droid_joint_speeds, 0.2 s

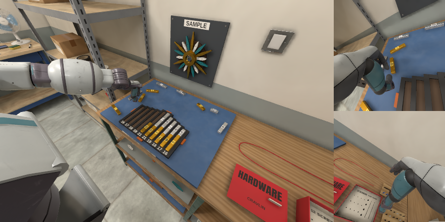R joints 14 89 19 130 -106 72 -138, 556 -414 320, 0 0 -100, 100 0 0, 119, tips 21 -14 152, 30 130 154, 6 130 155. L joints 108 94 -108 112 41 -53 75, 574 635 75, 4 2 -100, -82 -58 -4, 9, tips 24 -37 133, 26 -79 135, 9 -55 93. Torso joints 496. Base. Head 39 44. Camera 169 51 617, 56 45 -70, 63 -78 0

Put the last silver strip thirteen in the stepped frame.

[0.00, 0.00, 0.00, 0.00, 0.00, 0.00, 0.00, 0.00, 0.000, 0.000, 0.000, 0.000, 0.000, 0.000, 0.000, 0.000, 0.000, -0.03, -0.20, 0.06, -0.18, 0.02, -0.51, 0.63, 0.93, 0.000, 0.000, 0.000, 0.000, 0.000, 0.000, 0.000, 0.000, 0.000, 0.000, 0.000, 0.000, 0.00, 0.00, 0.00]
